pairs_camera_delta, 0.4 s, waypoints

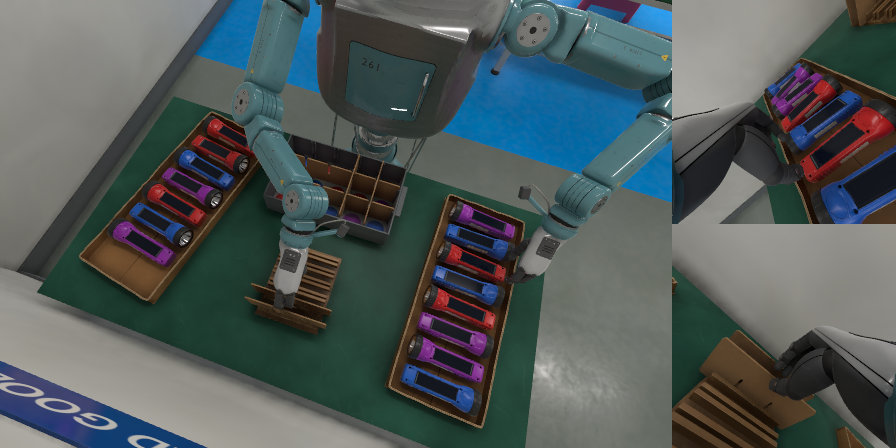R -100 156 743, -13 60 79, -29 74 -61, 14, tips 15 33 125, 21 61 125, 4 61 126. L 413 103 797, -5 38 93, 36 -86 37, 27, tips 15 -18 124, 15 -76 125, 6 -44 74. Base. Camera 1642, 5 -38 -93

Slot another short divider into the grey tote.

R: position x=+0 y=+6 z=+15 rotation rx=+0.0 ry=+0.0 rz=+0.2 grip=-1 thumb thumb_x=+0 thumb_y=+0 thumb_z=+0 index index_x=+0 index_y=-1 index_z=+0 middle middle_x=+0 middle_y=+0 middle_z=+0 | L: grip=+1 thumb thumb_x=+0 thumb_y=+0 thumb_z=+0 index index_x=+0 index_y=+0 index_z=+0 middle middle_x=+0 middle_y=+0 middle_z=+0 | base forward=+0 left=+0 turn_left=+0.0
